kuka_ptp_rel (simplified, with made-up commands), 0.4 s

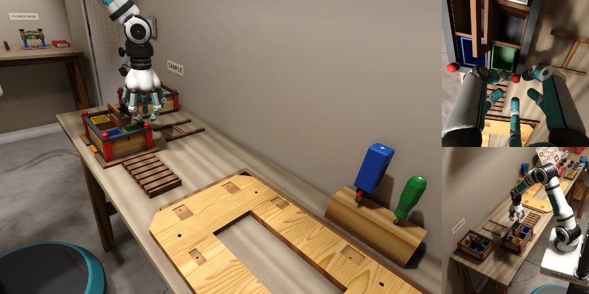R joints 34 31 111 0 37 18, 473 -275 136, 0 0 -100, 61 -79 0, 48, tips 0 -33 146, 31 -10 145, 19 26 146, -19 25 146, -30 -10 146. Torso joints 798. Base. Camera 19 -942 484, 68 53 -51, 64 -77 7

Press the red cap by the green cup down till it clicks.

PTP_REL {A1 0.26, A2 -12.30, A3 4.03, A4 0.02, A5 8.28, A6 -0.29}
GRIP(79.7)
SET_thumb({thumb_x 0.0, thumb_y -13.8, thumb_z 0.2})
SET_index({index_x 13.1, index_y -3.3, index_z 0.0})
SET_middle({middle_x 8.0, middle_y 10.8, middle_z 0.0})
SET_ring({ring_x -7.8, ring_y 11.2, ring_z 0.4})
SET_little({little_x -13.1, little_y -4.2, little_z 0.0})
